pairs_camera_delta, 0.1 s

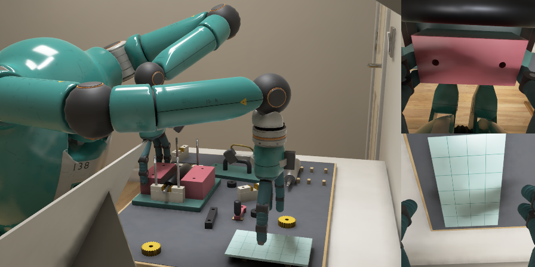R 125 158 897, 3 96 27, 30 -26 92, 120, tips 0 -69 145, 12 68 147, -12 67 147. L -117 92 1218, 2 96 27, -30 26 -92, 106, tips 0 62 146, 12 -61 147, -12 -60 147. Base. Camera 1285, -2 -96 -27

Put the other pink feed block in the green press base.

R: position x=+0 y=+0 z=+0 thumb thumb_x=+0 thumb_y=+0 thumb_z=+0 index index_x=+0 index_y=+0 index_z=+0 middle middle_x=+0 middle_y=+1 middle_z=+0 | L: position x=+0 y=+0 z=+0 grip=+5 thumb thumb_x=+0 thumb_y=+3 thumb_z=+0 index index_x=+0 index_y=-4 index_z=+0 middle middle_x=+0 middle_y=-4 middle_z=+0 | base forward=+0 left=+0 turn_left=+0.0
